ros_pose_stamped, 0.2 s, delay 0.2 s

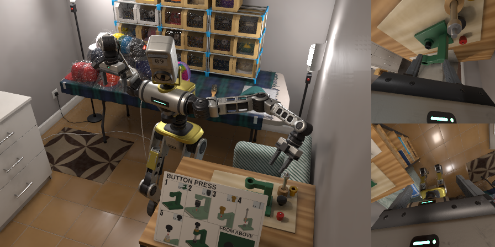R 328 -92 455, 0 0 -100, 0 -100 0, 110. L 165 673 189, 53 -27 -80, 47 89 1, 52. Base. Camera 1332 927 1221, -69 -43 -58, -53 85 0
right_pose: {position: {x: 0.3284, y: -0.0922, z: 0.4551}, orientation: {x: -1.000, y: 0.000, z: 0.000, w: 0.000}}
right_gripper: {position: 0.1100}
left_pose: {position: {x: 0.1645, y: 0.6725, z: 0.1892}, orientation: {x: 0.229, y: 0.921, z: -0.071, w: 0.306}}
left_gripper: {position: 0.0521}
base: {forward: 0.0000, left: 0.0000, turn_left: 0.000}

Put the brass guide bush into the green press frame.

right_pose: {position: {x: 0.3283, y: -0.0925, z: 0.4554}, orientation: {x: -1.000, y: 0.000, z: 0.000, w: 0.000}}
left_pose: {position: {x: 0.1242, y: 0.7388, z: 0.1696}, orientation: {x: 0.405, y: 0.908, z: -0.042, w: 0.103}}
base: {forward: -0.0001, left: 0.0000, turn_left: 0.000}
